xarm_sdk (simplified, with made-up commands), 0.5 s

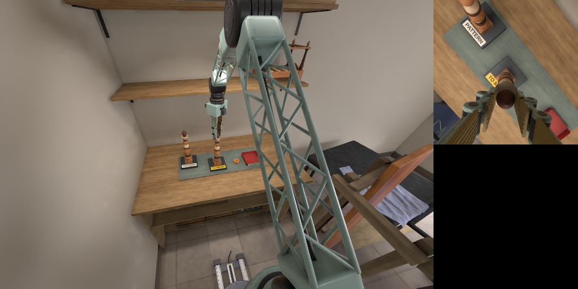R 909 -3 329, 0 0 -100, 66 -75 0, 37. Base. Camera 63 191 934, 76 -17 -63, -22 -98 0
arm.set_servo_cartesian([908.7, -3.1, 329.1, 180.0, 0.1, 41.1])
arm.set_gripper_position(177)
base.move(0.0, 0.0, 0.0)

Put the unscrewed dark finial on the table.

arm.set_servo_cartesian([908.7, -3.1, 329.1, 180.0, 0.1, 82.9])
arm.set_gripper_position(136)
